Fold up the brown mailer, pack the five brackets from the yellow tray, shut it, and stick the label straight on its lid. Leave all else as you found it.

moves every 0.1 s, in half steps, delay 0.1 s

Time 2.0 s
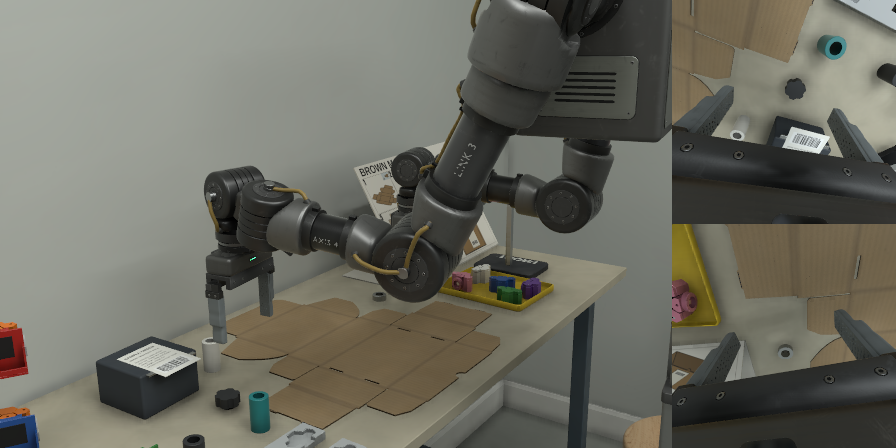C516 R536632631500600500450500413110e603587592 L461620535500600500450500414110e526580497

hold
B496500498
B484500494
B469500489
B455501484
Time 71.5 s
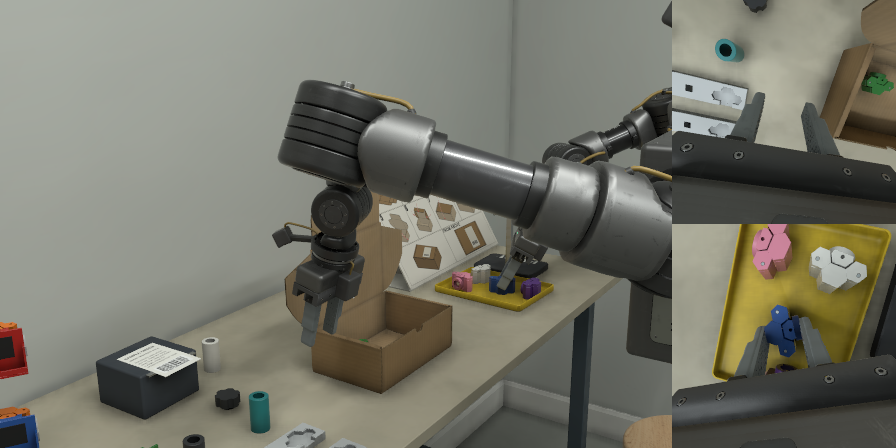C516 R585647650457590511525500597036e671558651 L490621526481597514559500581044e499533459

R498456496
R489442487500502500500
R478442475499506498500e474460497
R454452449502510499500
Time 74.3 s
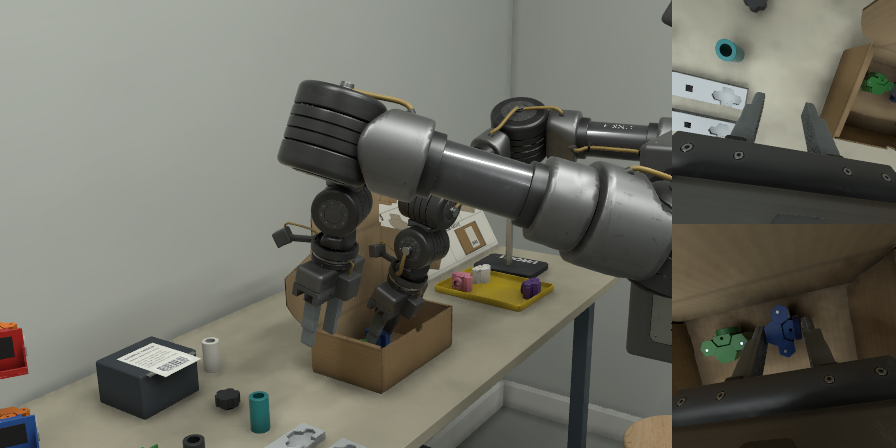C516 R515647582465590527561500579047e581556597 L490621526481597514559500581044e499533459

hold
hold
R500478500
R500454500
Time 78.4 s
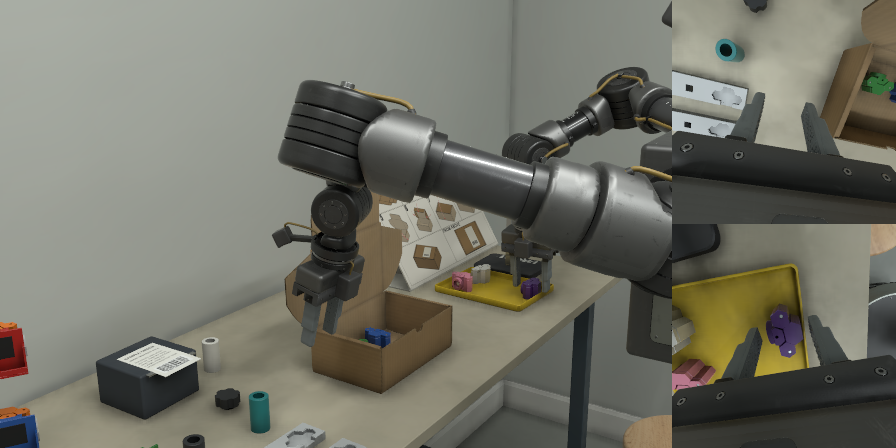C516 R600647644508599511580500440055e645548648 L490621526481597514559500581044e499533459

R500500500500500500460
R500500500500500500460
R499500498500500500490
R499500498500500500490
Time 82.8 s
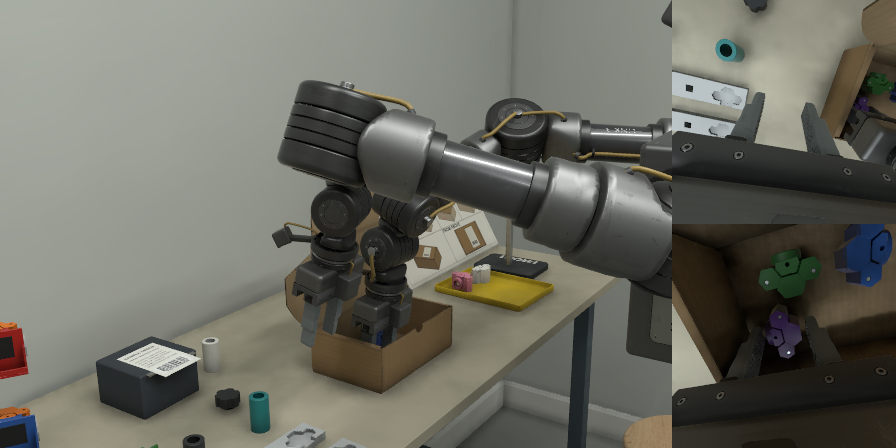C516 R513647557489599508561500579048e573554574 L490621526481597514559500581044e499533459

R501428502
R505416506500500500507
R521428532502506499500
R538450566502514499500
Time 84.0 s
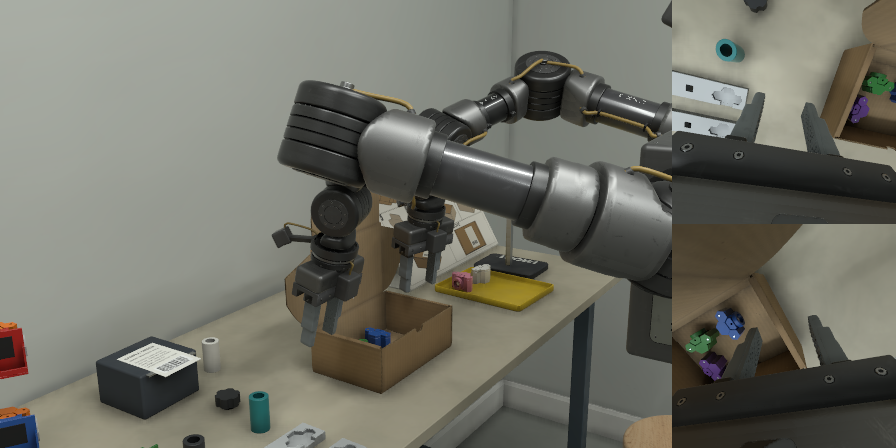C516 R536627599492599514581498559055e594536612 L490621526481597514559500581044e499533459

R569506615508564498500e547492544
R570508613509578500500e539490532
R569506611509586500500
R572508612511588499500e530506528
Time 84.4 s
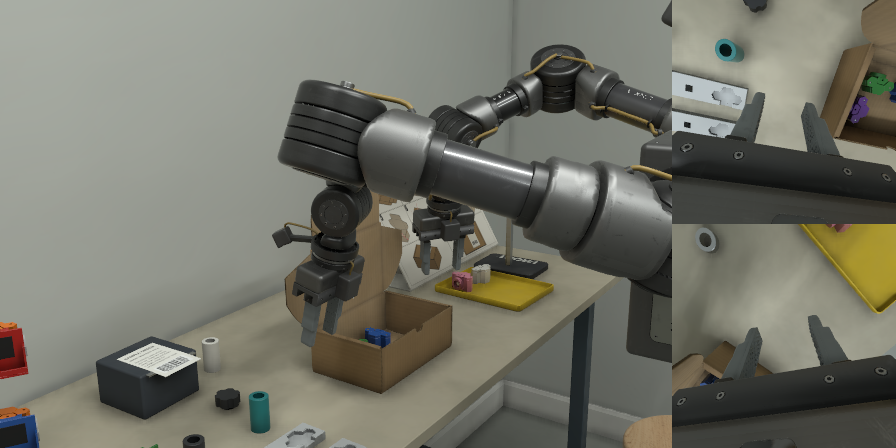C516 R551628623500598521598496518055e604535623 L490621526481597514559500581044e499533459

R572510612511588499500e525508523
R569508611511586499500e522516522
R568510605511584499500
R563510598509576500500
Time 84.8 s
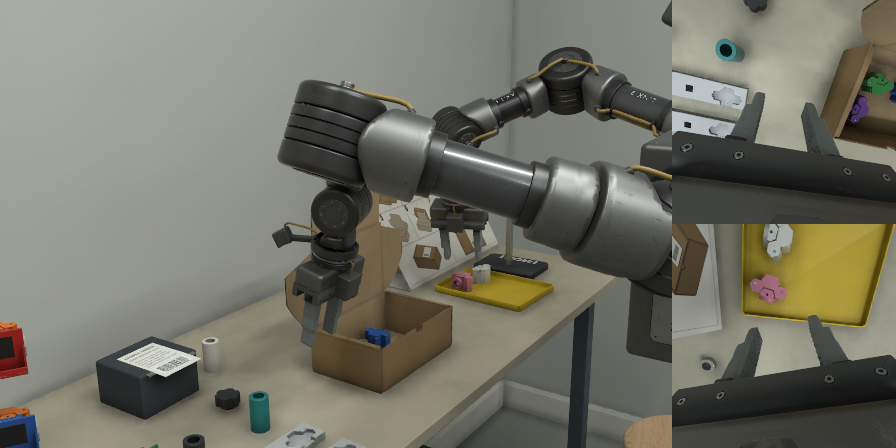C516 R564629644513596523593497462055e610537629 L490621526481597514559500581044e499533459

R551518580506552499500
R538524562504526500500
R524526539
R515520526
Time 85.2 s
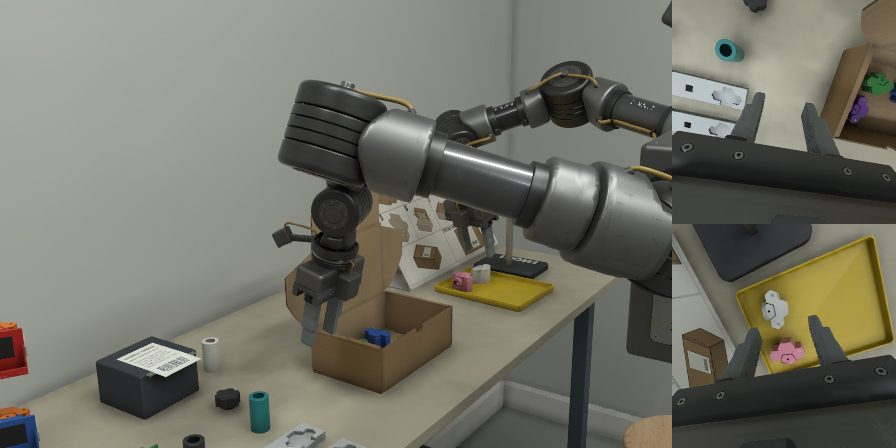C516 R576633664524595520565500424055e613544633 L490621526481597514559500581044e499533459

R509510513
hold
R497500499
hold
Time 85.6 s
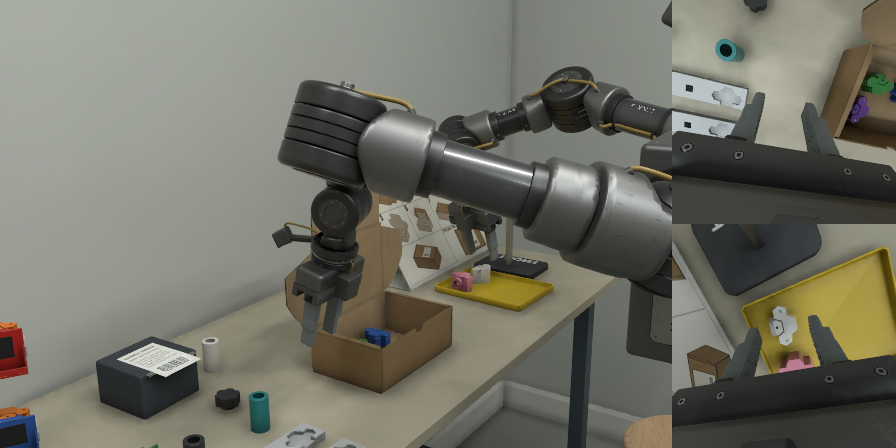C516 R578636668523595520565500424055e614546634 L490621526481597514559500581044e499533459

R499500498
R500502500
R500514500
R498528501
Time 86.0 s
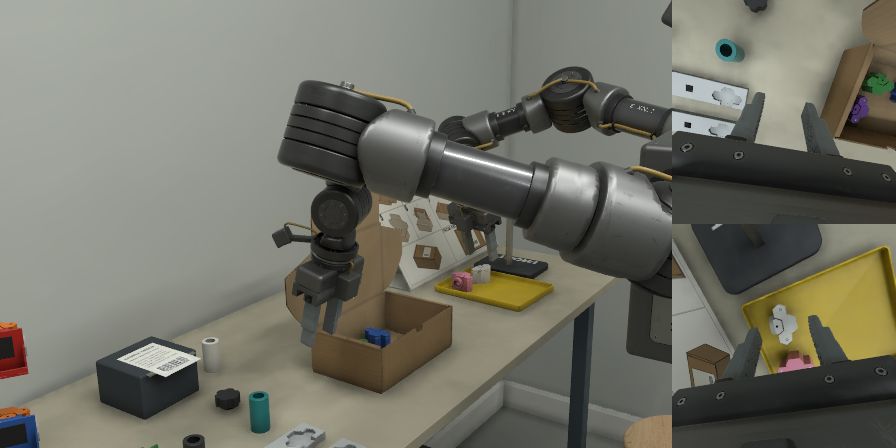C516 R578636668523595520565500424055e614547634 L490621526481597514559500581044e499533459

R496540502
R497544504
R497536504
R499522503
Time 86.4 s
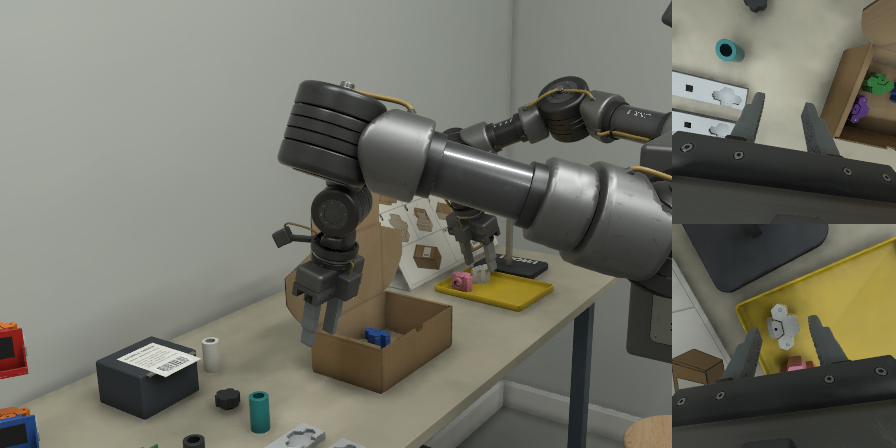C516 R578643668524595520565500424055e612552634 L490621526481597514559500581044e499533459

R500510500
hold
hold
R500500500500500500460
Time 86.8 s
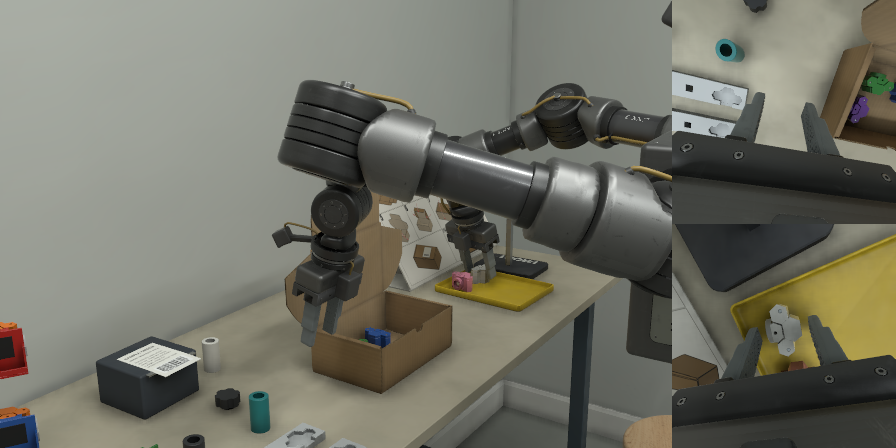C516 R577647669523595520565500424055e612554633 L490621526481597514559500581044e499533459

R500500500500500500460
R500500500500500500460
R500498500500500500460
R500498500500500500463
hold
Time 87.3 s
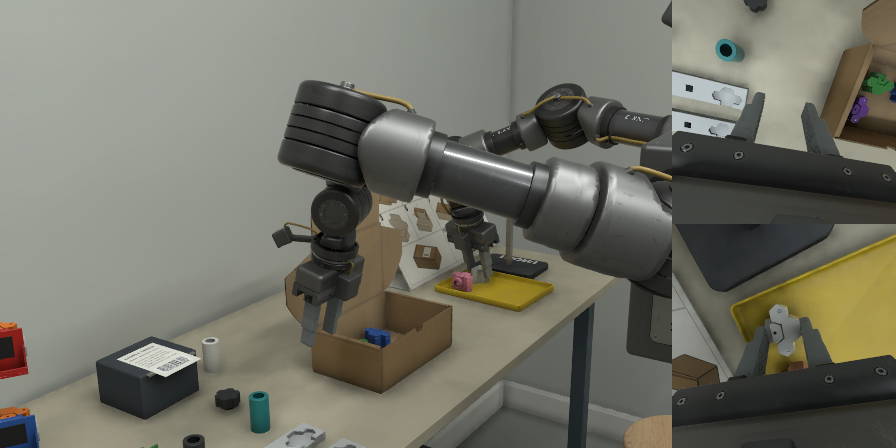C516 R577647669524595520565500424036e611554633 L490621526481597514559500581044e499533459

hold
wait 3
R500478500
R499456498500498500500
R493442486500492500500e504450496
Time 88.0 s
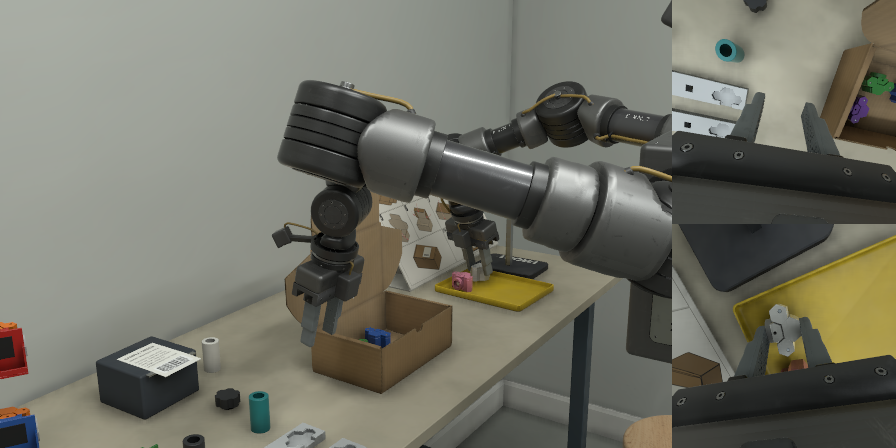C516 R577644669523595520565500424036e612553633 L490621526481597514559500581044e499533459

R485444470500482500500
R465454439500460500500
R448468414499440498500
R439476401499428498500
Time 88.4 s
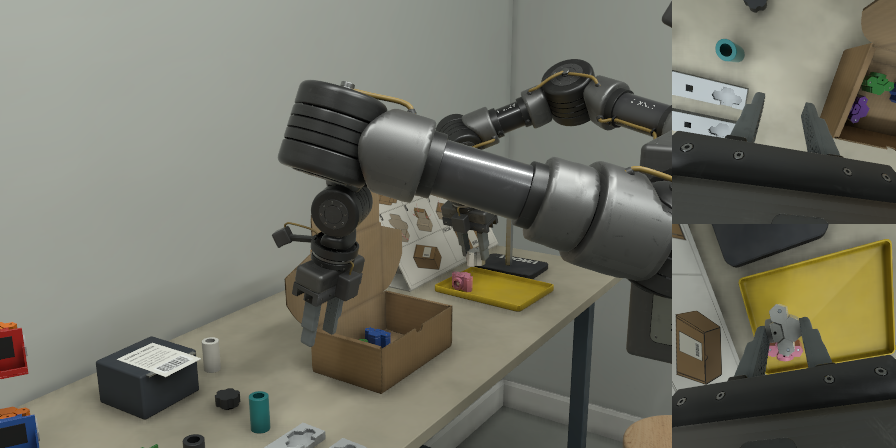C516 R572634660518595525579500439036e613543632 L490621526481597514559500581044e499533459

R436478395500426500500
R436480395498428501500
R435480394498428501500e470464463
R438480395500428500500
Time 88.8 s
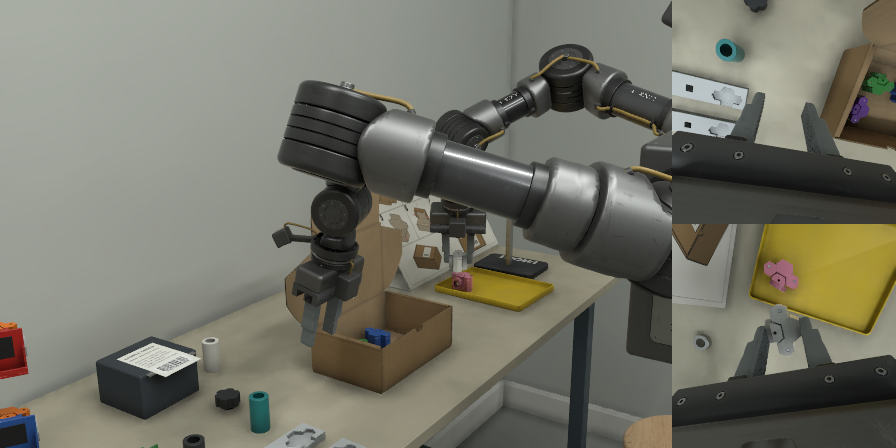C516 R559629638504595531599500488036e609535627 L490621526481597514559500581044e499533459

R438478395500428500500
R436480391497428499500
R436480391498430501500
R438486390498444501500e461484448
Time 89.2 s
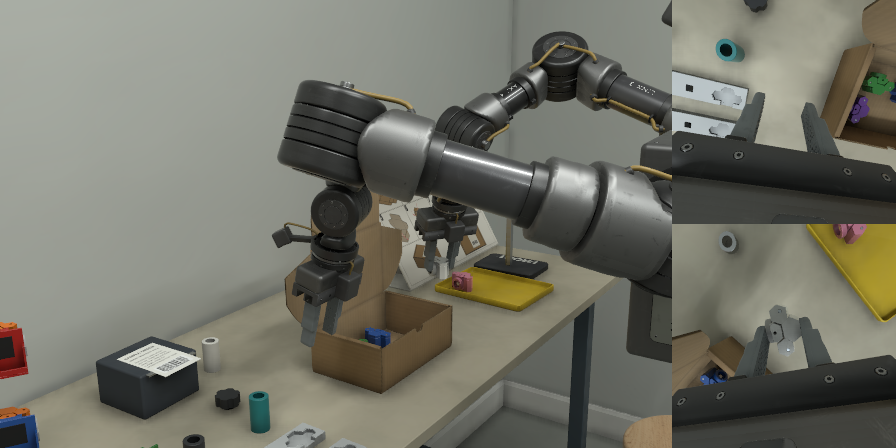C516 R546625615488595528592500540036e603529619 L490621526481597514559500581044e499533459

R443492392500460500500e453490438
R444496389500468500500e448498432
R444498389500472500500e449502429
R443498387500472500500e451504424
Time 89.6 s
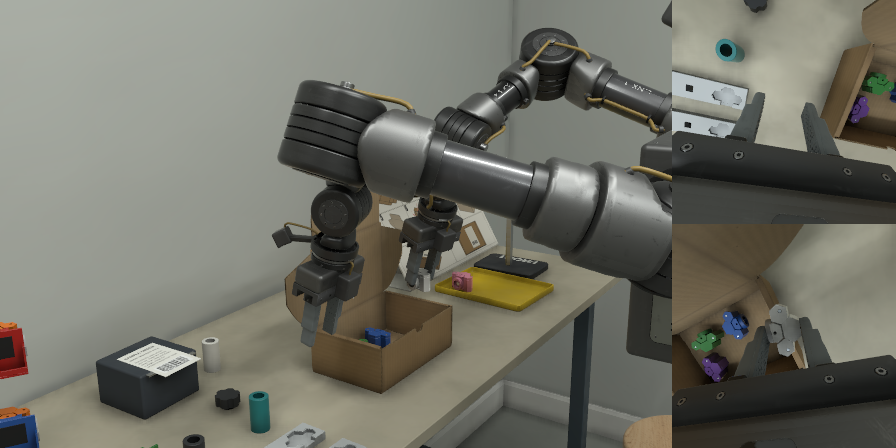C516 R534623592480595524576500565036e594527607 L490621526481597514559500581044e499533459

R446502393500472500500e455508424
R453520407498476501500e461520435
R465542430498484501500
R481570462498492501500
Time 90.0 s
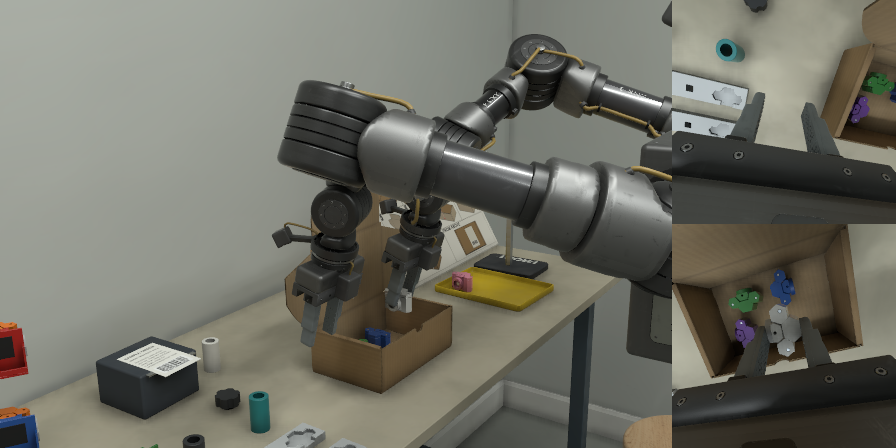C516 R523626571477595520563500578036e584529591 L490621526481597515559500581044e499533459

R494586487501496502500
R500584500e483568506
R501566502e491562513
R503542501e496548513
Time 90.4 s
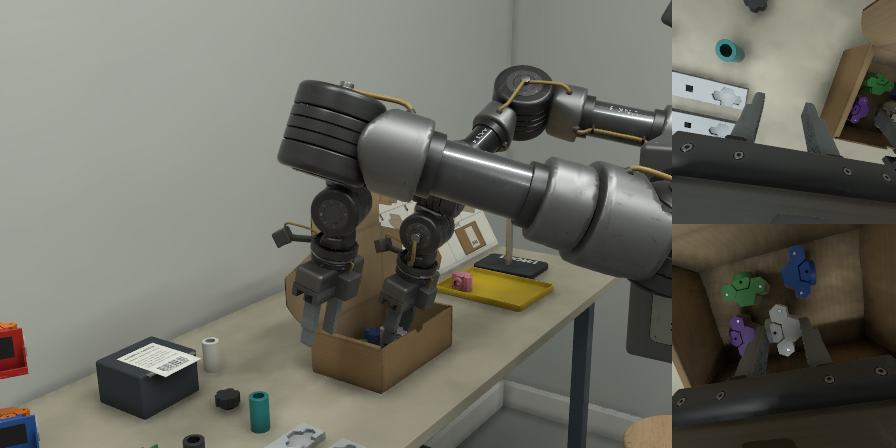C516 R522642568476595519561500579036e579542588 L490621526481597514559500581044e499533459

R503526501500500500512e498532510
R501512502e501514506
Re498510501
hold
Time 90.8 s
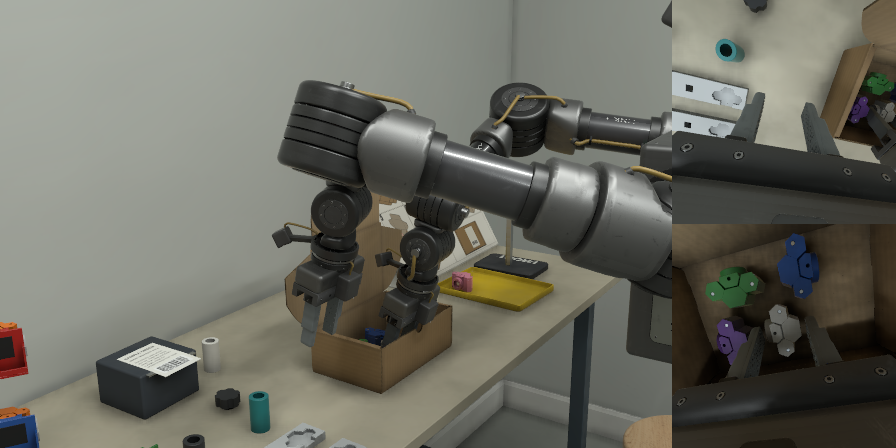C516 R522647568476595519561500579048e578549589 L490621526481597514559500581044e499533459

hold
hold
hold
R502476499
R502450499
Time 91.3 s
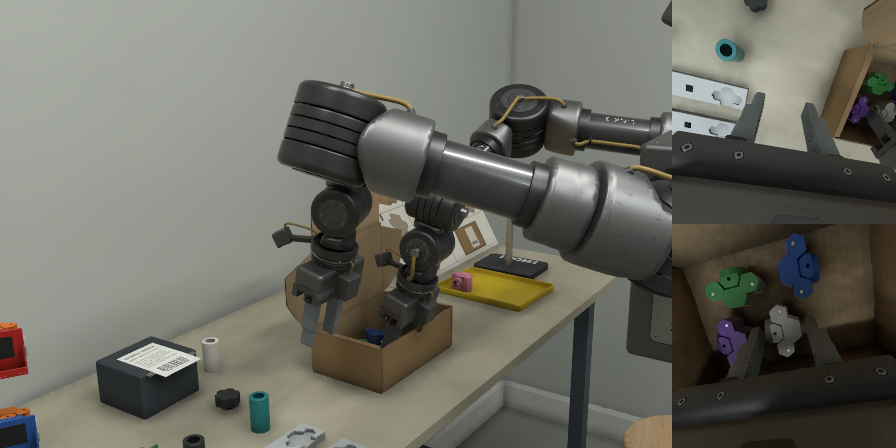C516 R522647568476595519561500579048e578550590 L490621526481597514559500581044e499533459

R501426502
R504418507500500500507
R517428534500502500500
R533450566499504498500
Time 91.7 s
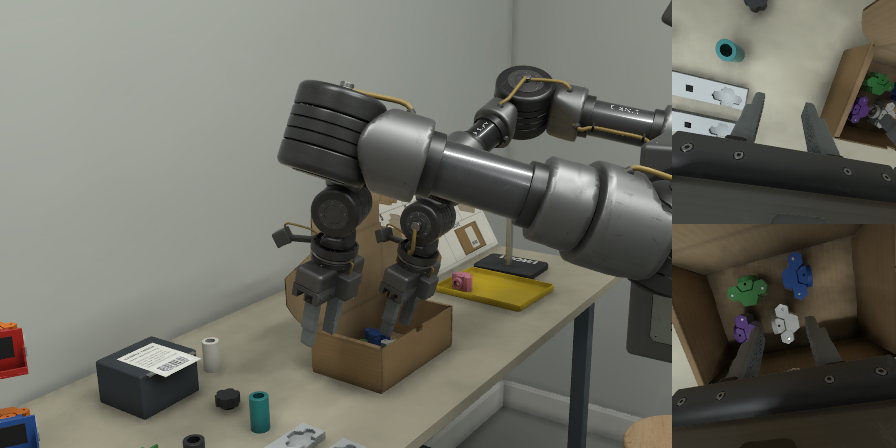C516 R522634569475595519561500579048e580540591 L490621526481597514559500581044e499533459

R548474595496504497500e553468579
R556490611496504497500
R558498616
R558498616498504496500
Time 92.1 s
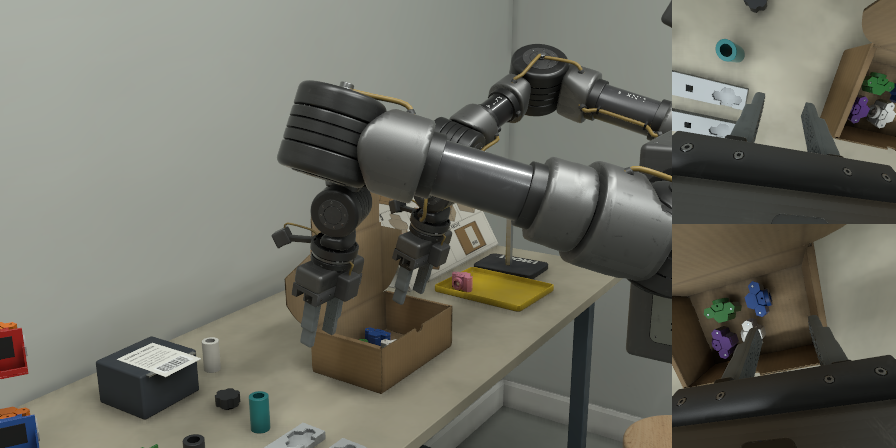C516 R531627586477596518563500578055e591533606 L490621526481597514559500581044e499533459

R558500616498506496500
R557502614496508496500
R557506614495512494500e569504562
R557510614492516493500e564504551
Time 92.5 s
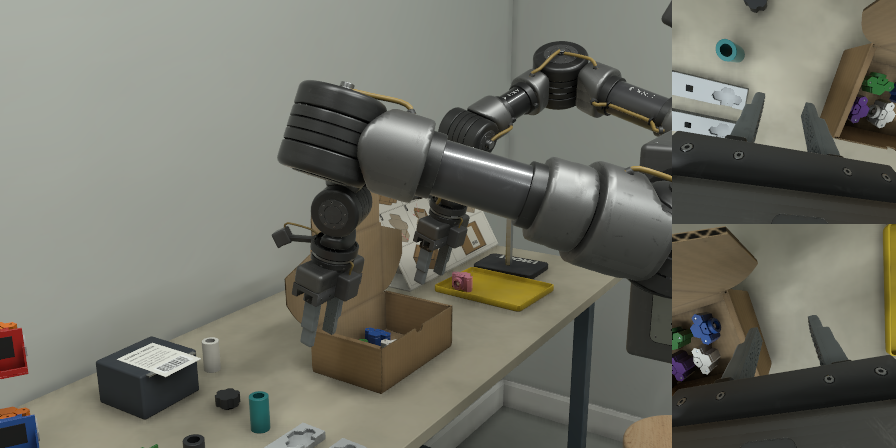C516 R543627611480596517566500575055e606534624 L490621526481597515559500581044e499533459

R557510614492516493500
R557510613494516492500
R556512611494516492500
R552514604494514492500
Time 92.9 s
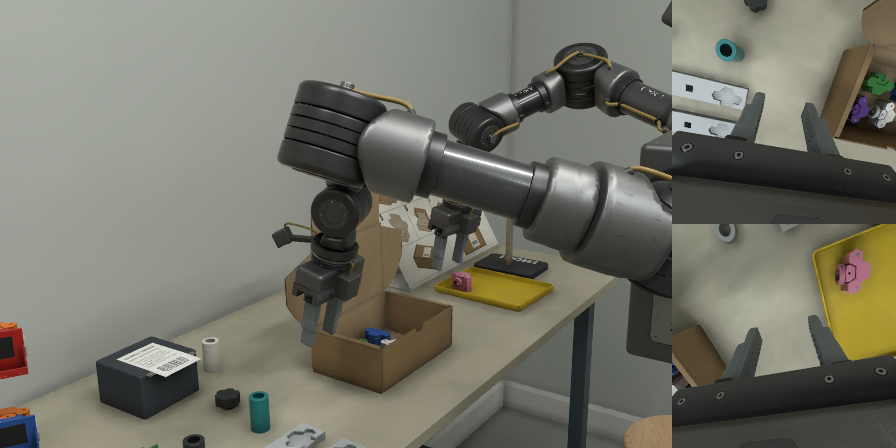C516 R555629635487598514574501567055e619535634 L490621526481597514559500581044e499533459

R542520584496510496500e531534527
R531526563
R519526542500502500500
R514520529
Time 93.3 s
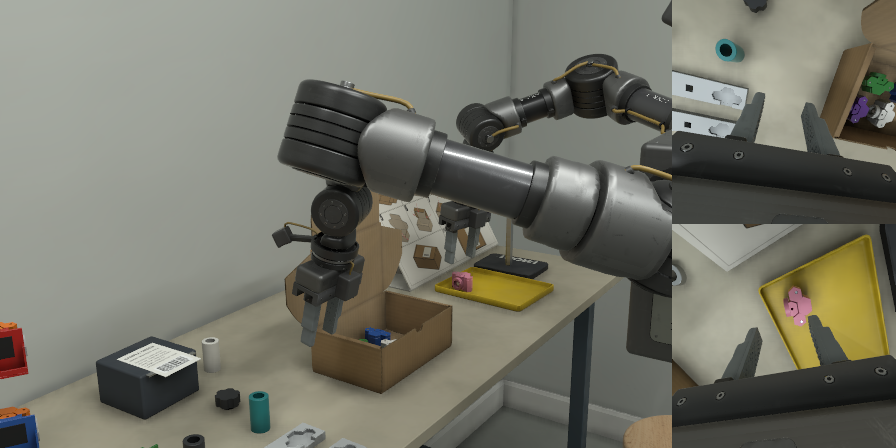C516 R564633653491599511579501562055e626541640 L490621526481597514559500581044e499533459

R506510513
R502504504
hold
hold
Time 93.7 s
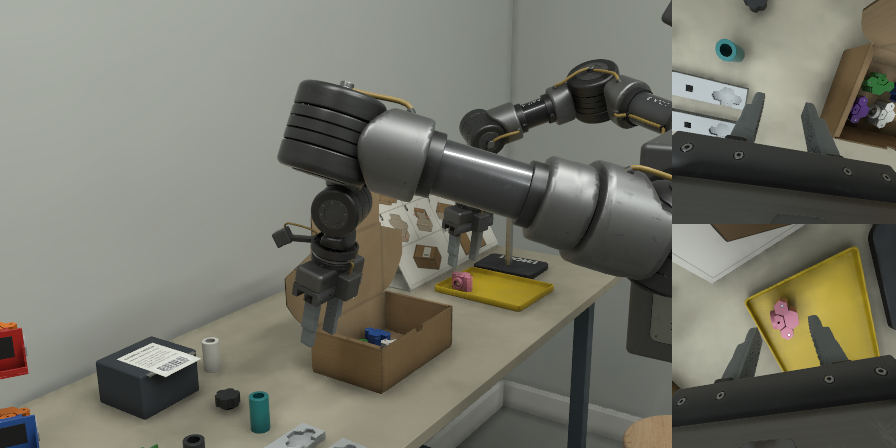C516 R565636657491599511579500561055e628543641 L490621526481597514559500581044e499533459

R500514500
R500528500
R500542500
R497544499
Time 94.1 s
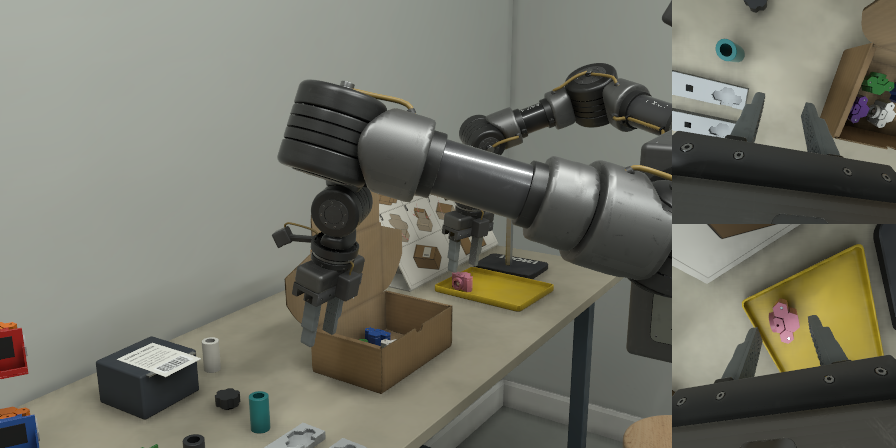C516 R565640657491599511579500561055e627545641 L490621526481597514559500581044e499533459

R498536501
R500522500
R500510500
hold
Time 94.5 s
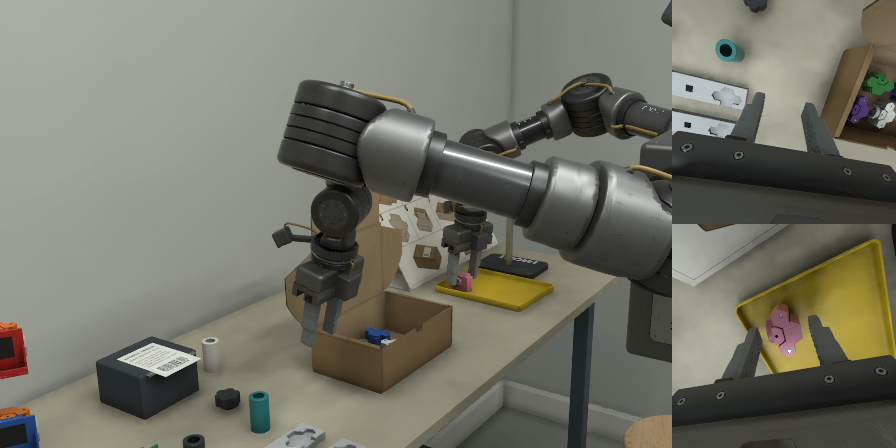C516 R565647657491599511579500562055e626550641 L490621526481597514559500581044e499533459

hold
R500500500500500500460
R500500500500500500460
R500500500500500500460
R500498500500500500460
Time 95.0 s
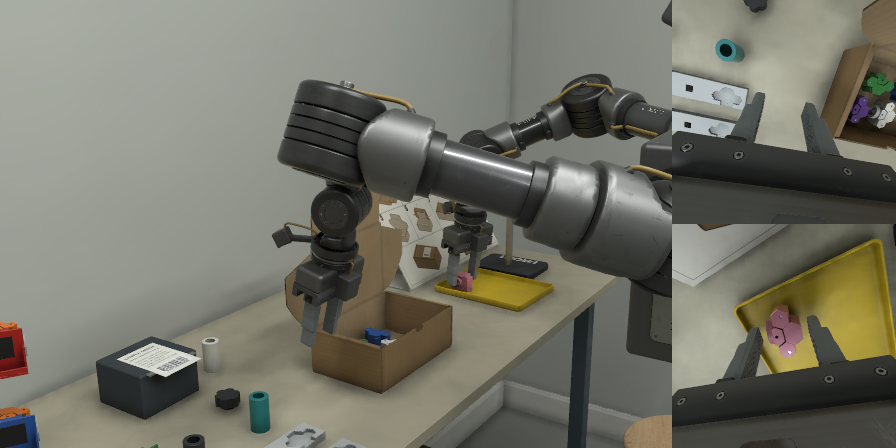C516 R565647657491599511579500562045e626550641 L490621526481597514559500581044e499533459

R500498500500500500462
hold
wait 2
R501480497
R500458496
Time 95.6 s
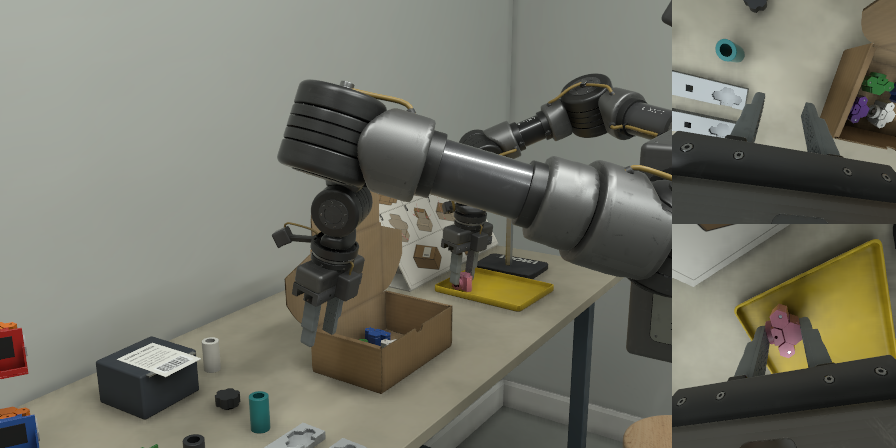C516 R565647657491599511579500562036e626550641 L490621526481597514559500581044e499533459

R494442487
R486440471499498498500
R470450441499492498500
R456462412500488500500e462470474
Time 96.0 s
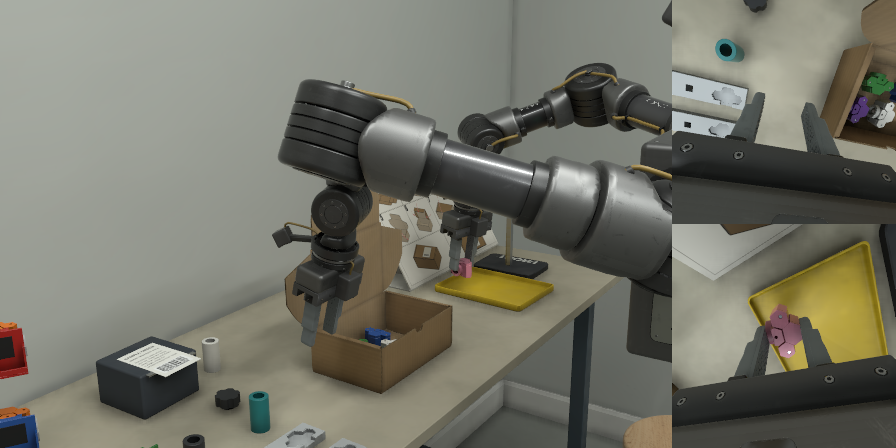C516 R564637654491599511579500562036e626544640 L490621526481597514559500581044e499533459

R450472395500486500500e452470466
R448474392500488500500
R449474394500488500500
R449474394500486500500
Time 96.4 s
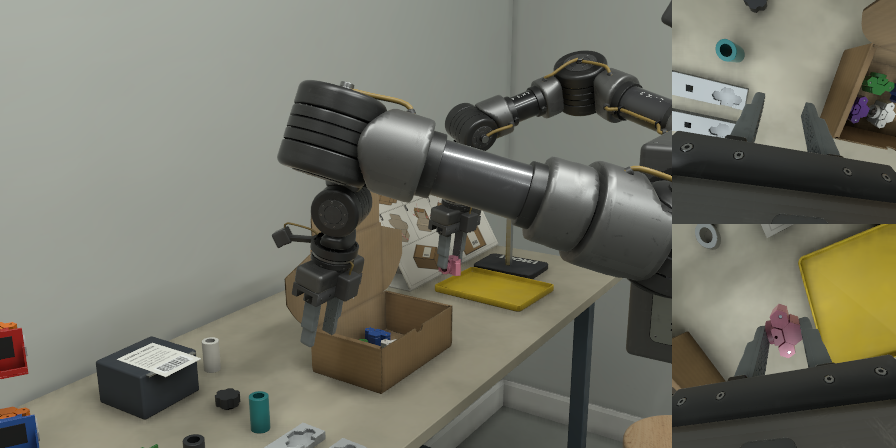C516 R554630634490599510573500569036e617538634 L490621526481597514559500581044e499533459

R449474394500486500500
R448476392500488500500
R452484392500490500500
R453490389498492501500
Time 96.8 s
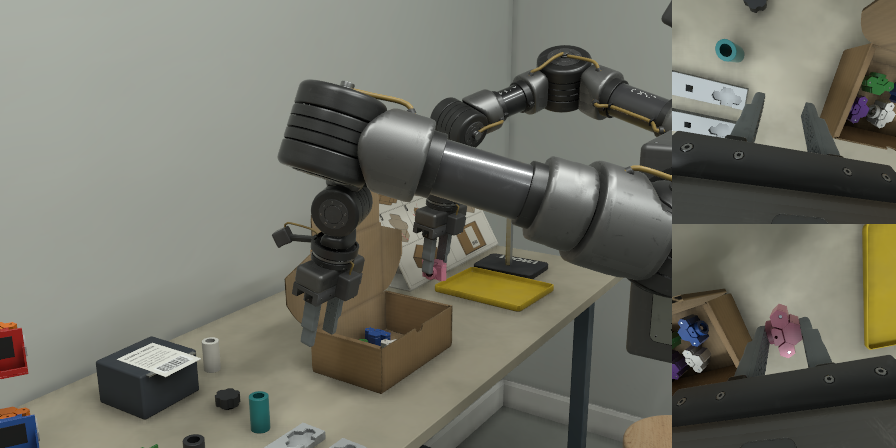C516 R543625612489599510566500575036e605535624 L490621526481597514559500581044e499533459

R455496388497494499500e440492429
R457502392500496500500e441498427
R465520408500496500500e448514437
R475544432500496500500
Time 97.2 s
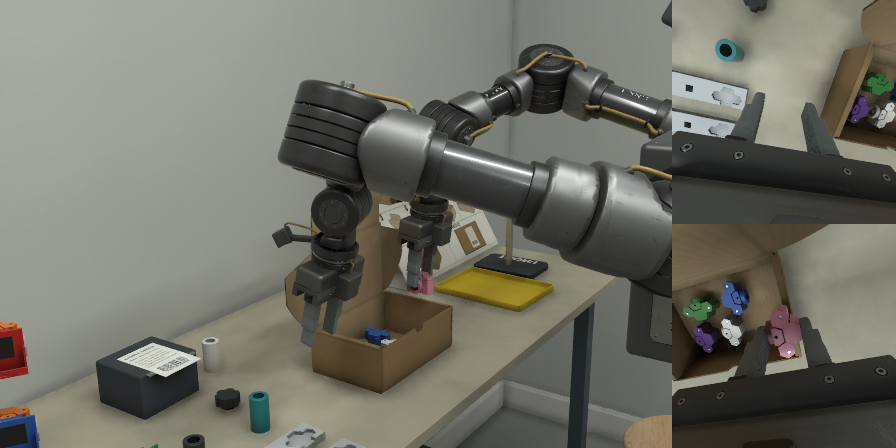C516 R534624589489599509562500578036e592534609 L490621526481597514559500581044e499533459

R487572464
R495586489
R501580502
R501564502
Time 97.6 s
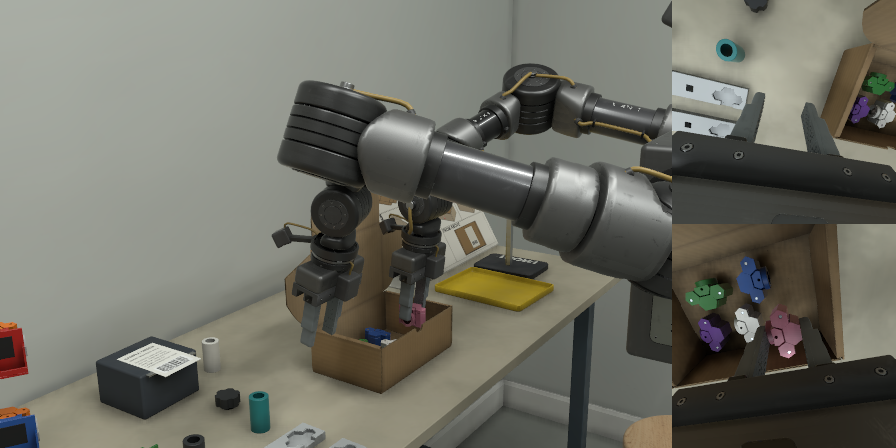C516 R530637579490599509561499579036e585543603 L490621526481597514559500581044e499533459

R502542499
R501526497500500500512
R500510500
hold
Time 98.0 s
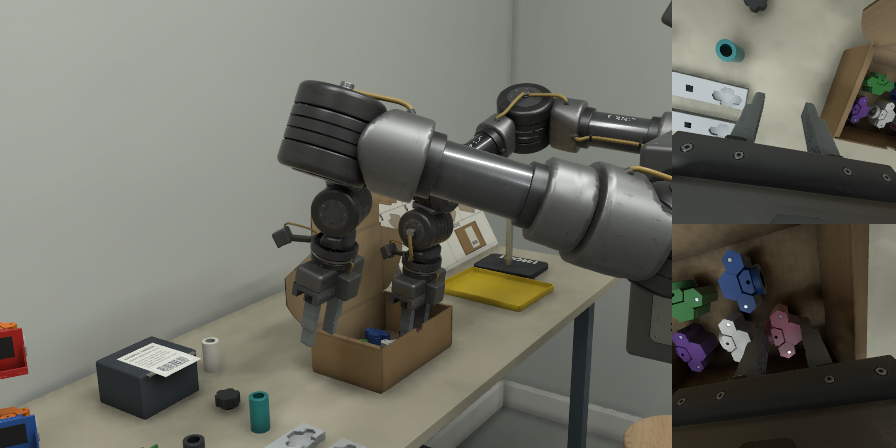C516 R531647579489599509561500579038e584551603 L490621526481597514559500581044e499533459

hold
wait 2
R500500500
R500496500
R500480500 L497496504500510500500
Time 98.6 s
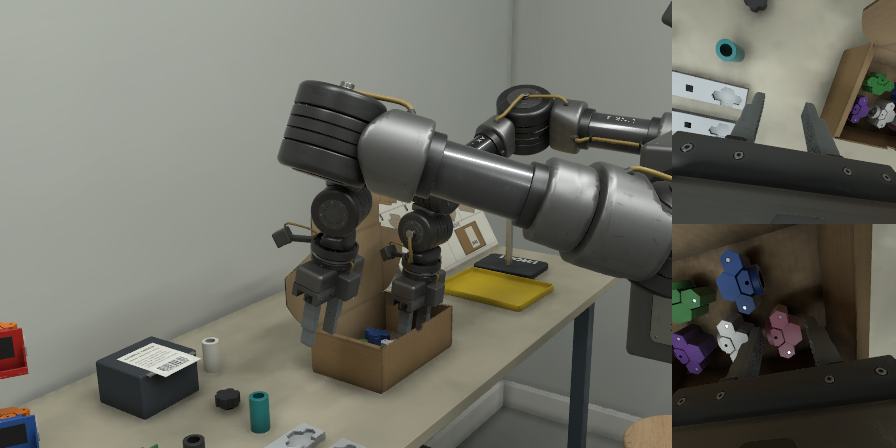C516 R530647579489599509561500579048e584551603 L490621526481597514559500581044e499533459

R500456500 L493492508503522501500
R500432500 L489488510504534500500
R503418501501496502496 L487486511505544502500e499496476
R508414507500482504500 L487482513505554502500e501494475
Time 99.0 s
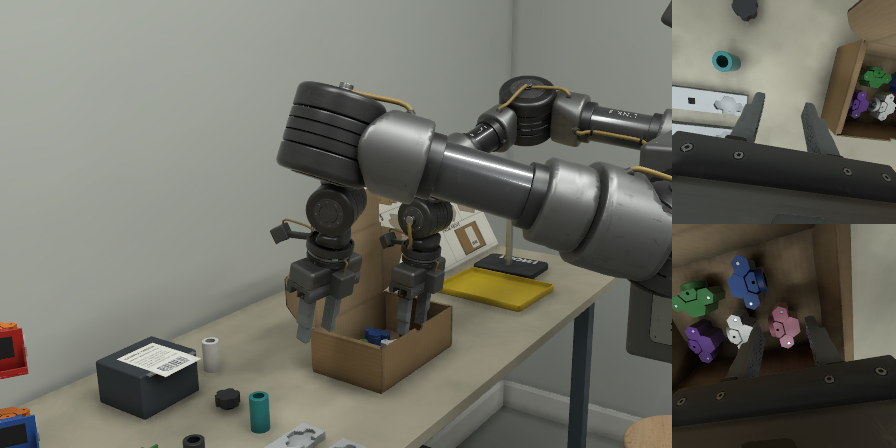C516 R530639580489599509561500579048e585546603 L489620528483597518570499572044e499533457

R514418520499462507500 L484480517507560501500e501494475
R523432533498440510500 L483480520507562501500e499500480
R530448541498422514500 L482480518507562501500e500498487
R534456546497414517500 L483482515507564501500
